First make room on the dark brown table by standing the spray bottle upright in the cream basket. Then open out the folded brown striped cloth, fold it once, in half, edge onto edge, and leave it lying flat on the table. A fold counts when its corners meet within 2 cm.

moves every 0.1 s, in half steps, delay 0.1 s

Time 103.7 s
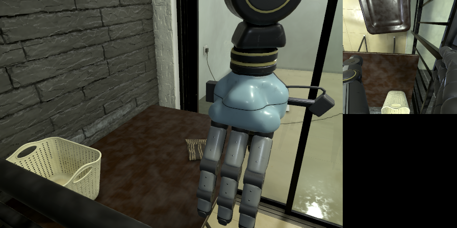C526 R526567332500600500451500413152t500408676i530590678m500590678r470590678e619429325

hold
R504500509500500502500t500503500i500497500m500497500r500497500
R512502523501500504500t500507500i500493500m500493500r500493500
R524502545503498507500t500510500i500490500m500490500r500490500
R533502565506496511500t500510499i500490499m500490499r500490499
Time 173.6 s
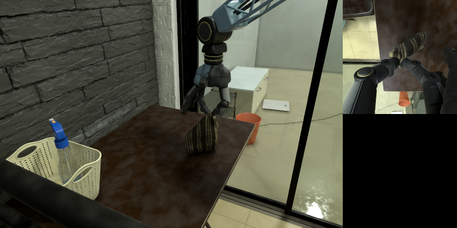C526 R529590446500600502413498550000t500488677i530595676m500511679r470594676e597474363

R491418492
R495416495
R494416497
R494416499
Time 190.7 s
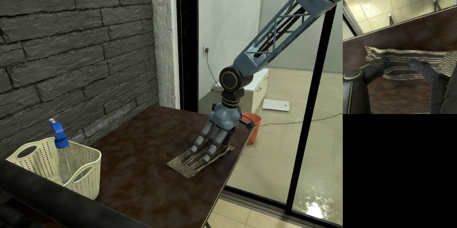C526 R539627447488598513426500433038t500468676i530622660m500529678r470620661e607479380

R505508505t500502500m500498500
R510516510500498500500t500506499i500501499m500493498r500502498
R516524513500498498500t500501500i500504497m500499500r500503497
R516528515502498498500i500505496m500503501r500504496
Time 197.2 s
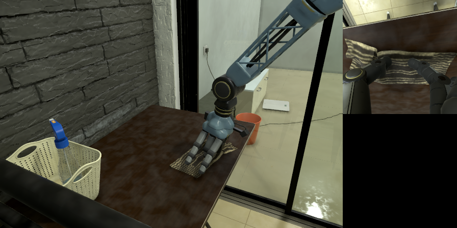C526 R532634444488598513434501425034t500470676i530624657m500527678r470623659e603485380

R500512500
hold
R500502500
hold
Rt500502500m500499501r500502498
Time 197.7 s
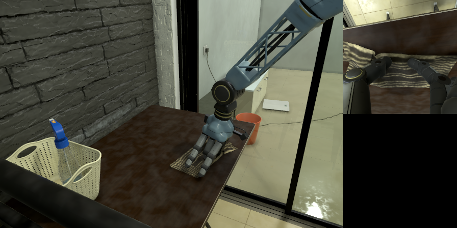C526 R532636444487598512434501425033t500470676i530624657m500527678r470623659e603487381

Rt500505500m500496500
hold
Rt500505500m500495500
Rt500505500m500496500
Rt500505500m500496500
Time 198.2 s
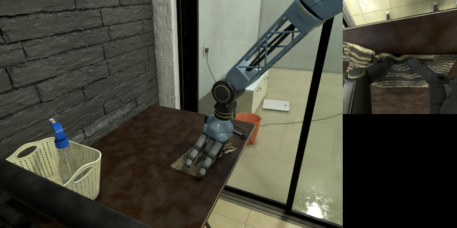C526 R532636444487598512434501425025t500475676i530624657m500523678r470622659e603487381

Rt500505500m500496500
Rt500505500m500496500
Rt500505500m500496500
Rt500505500m500496500
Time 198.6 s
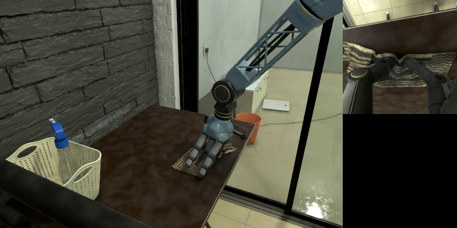C526 R532636444488598512434501425015t500480676i530624657m500519678r470622659e603487381

Rt500505500m500496500
Rt500505500m500496500
Rt500505500m500496500
Rt500505500m500496500
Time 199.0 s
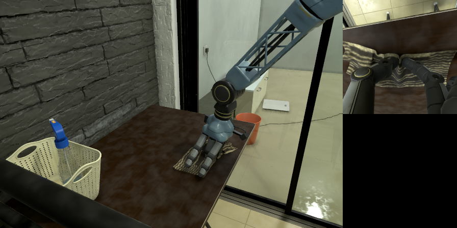C526 R532636444488598513434501425005t500486676i530624657m500514678r470622659e603487380

Rt500505500m500496500
Rt500505500m500495500
Rt500501500m500494500
Rt500506497i500499501m500492497r500502498
Rt500511495i500495505m500485493r500498501
Rt500516493i500493506m500480490r500494505
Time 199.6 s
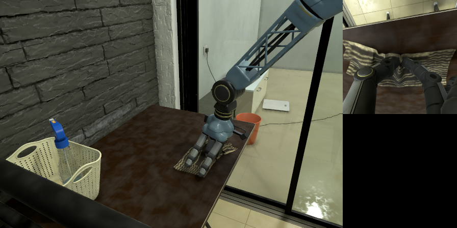C526 R532636444488598513434501425001t500488677i530624657m500512679r470622660e603487380

Ri500492506m500480491r500493506
Rt500515494i500492506r500494504
Ri500492506r500495503
Ri500492505r500495503
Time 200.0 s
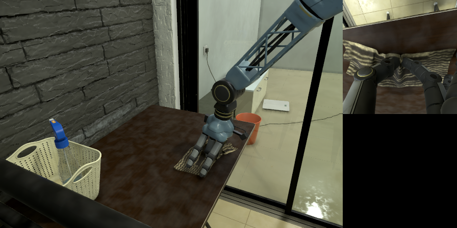C526 R532636444488598513434501425000t500488677i530615665m500512679r470612667e603487380

Ri500492505r500492505
R500502500i500492505r500492505
R498490502i500492505
R495476503i500492504r500496502
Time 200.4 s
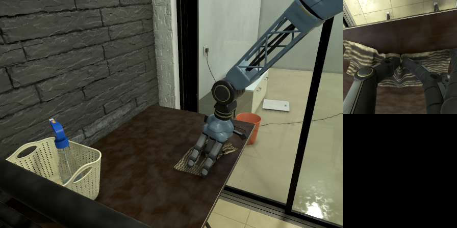C526 R532636444488598513434501425000t500489677i530605671m500512679r470604672e603487380

R493460507i500496502
R490450510498500498500i500497501r500498501
R483448515496502497500i500497501r500498501
R480448519497502495500i500497501r500498501
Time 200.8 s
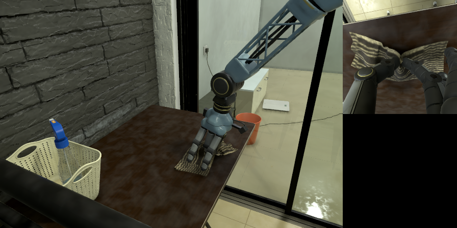C526 R531629445488599512434501425000t500489677i530598675m500512679r470600674e604483380

R478454520495502495500i500498501
R478460520495502495500r500498500
R483472517495502495500
R488480512i500499500r500498501
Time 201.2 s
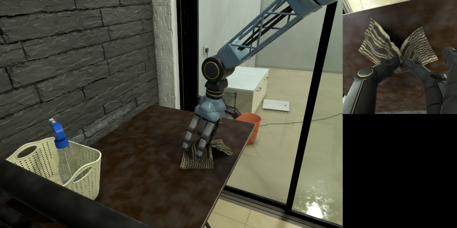C526 R526619449491599509433501426000t500489677i530595676m500512679r470598675e604484380

R493488505r500498501
hold
hold
hold
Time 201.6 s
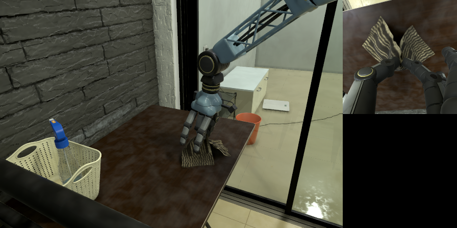C526 R525616450493599508433501426000t500489677i530594676m500512679r470595676e604486381

hold
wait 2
R497484504
R493466507498500498500
R488442512496500497500
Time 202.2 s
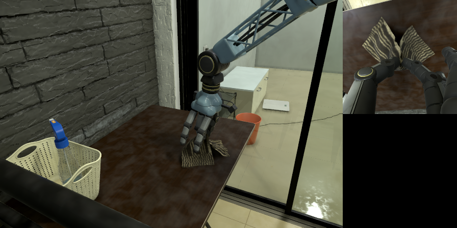C526 R525616451493599508433501426000t500489677i530594676m500512679r470595676e604485381

R483428515495500495500
R483416517495500495500
R483412515495500495500
R485410514
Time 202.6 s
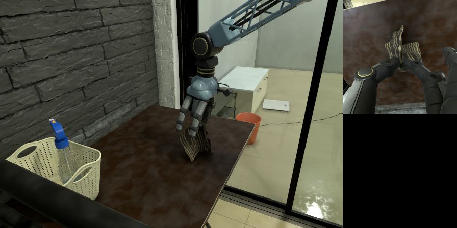C526 R521601453495600505433501426000t500489677i530594676m500512679r470595676e604484381

R486410512496500497500
R490410508
R493414507
R497420504
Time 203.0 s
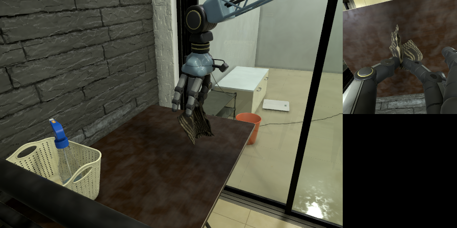C526 R518583456497600503433500426000t500489677i530594676m500512679r470595676e605483381

R498432502
R498450502
R498468500
R500484500
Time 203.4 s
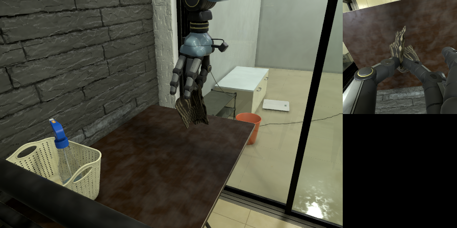C526 R518568456497600503433500426000t500489677i530594676m500512679r470595676e606479380

hold
hold
hold
hold
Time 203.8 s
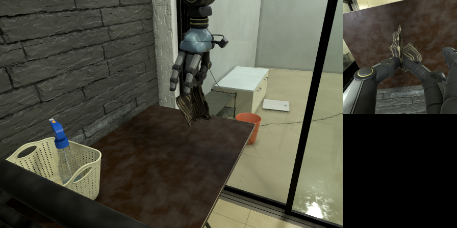C526 R518566456497600502433500426000t500489677i530594676m500512679r470595676e606479380

hold
hold
hold
hold
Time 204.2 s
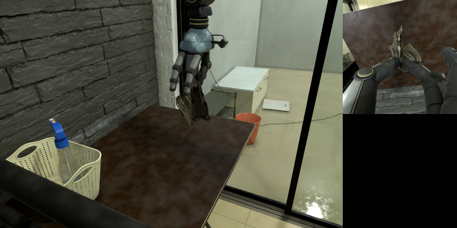C526 R518566456497600502433500426000t500489677i530594676m500512679r470595676e606479380

hold
hold
hold
hold
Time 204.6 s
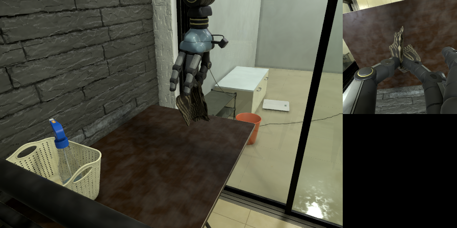C526 R518566456497600502433500426000t500489677i530594676m500512679r470595676e606479380

hold
hold
hold
hold
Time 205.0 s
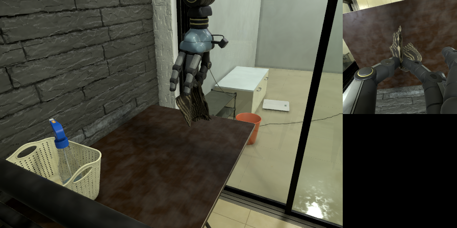C526 R518566456497600502433500426000t500489677i530594676m500512679r470595676e606479380

R502514502
R503532507500498500500
R506556511500496500500
R509568516500494500500e494528509
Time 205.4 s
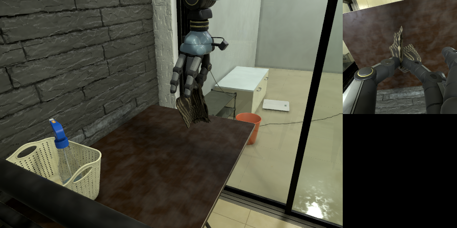C526 R518569457497600502434500425000t500489677i530594676m500512679r470595676e606480381

R511580516500492500500
R509584518500492500500
R506584511500494500500
R500582502502494500500
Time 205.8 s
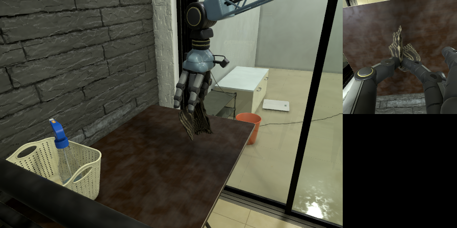C526 R520585460498600502437500422000t500489677i530594676m500512679r470595676e605488384

R493574484502494500500
R485566473
R480560462500496502500
R475556457
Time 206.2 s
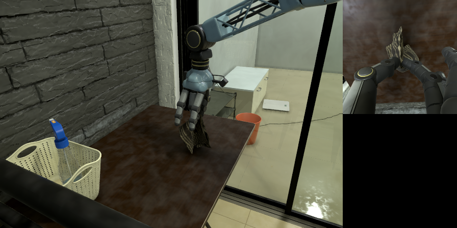C526 R519601458498600502440500420000t500489677i530594676m500512679r470595676e603495384

R476550455500498500500
R474552455500498500500
R474554453500496500500
R476552455
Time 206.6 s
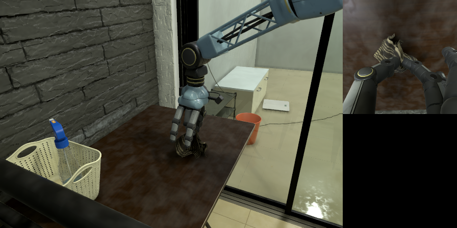C526 R514612449497600502442500419000t500489677i530594676m500512679r470595676e599498381

R476550455
R474550455500498500500
R475544457
R477536457500498502500
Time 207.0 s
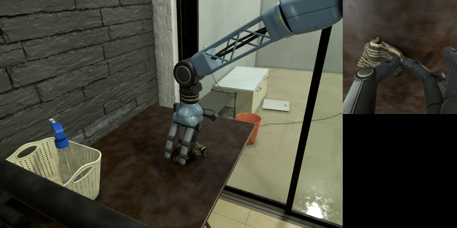C526 R508623440498600502443500418000t500489677i530594676m500512679r470595676e594504377

R479530460
R480526462
R481518468
R486512477
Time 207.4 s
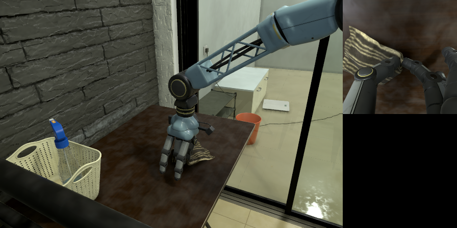C526 R504630431497600502444500417000t500489677i530594676m500512679r470595676e591507374

R494504489
hold
hold
R500500500
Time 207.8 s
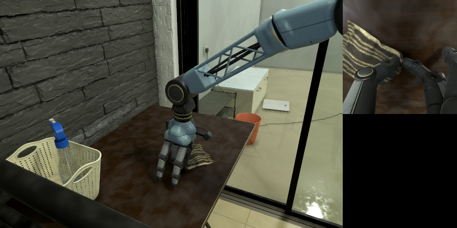C526 R502632428497600502444500417000t500489677i530594676m500512679r470595676e590508372

Rt500514494i500501500m500480491
Rt500506496i500508496m500488494r500507496
Rt500492498i500520489m500503498r500519489
Rt500483499i500522487m500514499r500521488
Rt500482500i500520487m500517501r500517489
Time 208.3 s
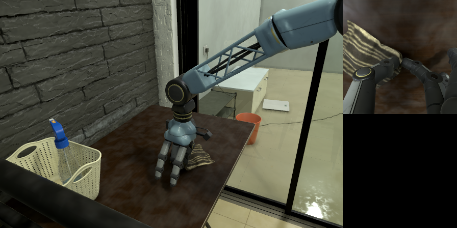C526 R502632428497600502444500417004t500485675i530608669m500513677r470607670e590508372

Ri500513490m500513501r500513490
Rt500494500m500505500
Rm500501500
Rr500502498
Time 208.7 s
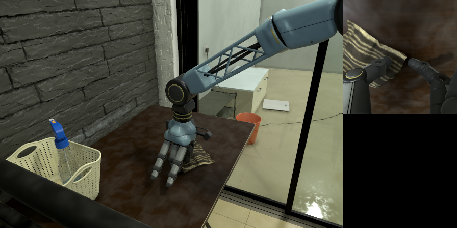C526 R502632428497600502444500417034t500470676i530624657m500528678r470624658e590508372

hold
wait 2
R500484500
R502470502502502500500
R509460506504508501500
